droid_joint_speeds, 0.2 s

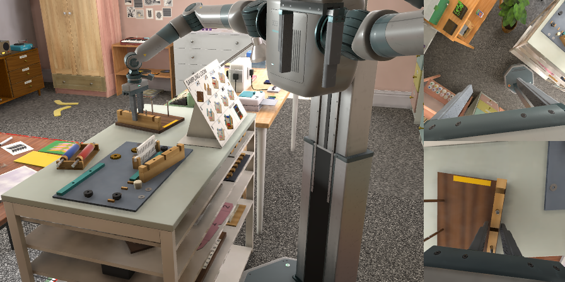R joints 69 87 -101 79 -85 58 -132, 403 -742 59, 0 0 -100, 84 55 0, 34. L joints 123 76 -85 123 -61 115 -125, 384 418 496, 0 0 -100, 0 -100 0, 128. Torso joints 856. Base. Camera 923 1087 698, -41 -83 -38, -89 45 -2

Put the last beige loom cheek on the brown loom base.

[0.16, 0.16, 0.16, 0.20, -0.11, 0.31, 0.07, 0.73, 0.00, 0.00, 0.00, 0.00, 0.00, 0.00, 0.00, 0.00, 0.000, 0.000, 0.000, 0.00]
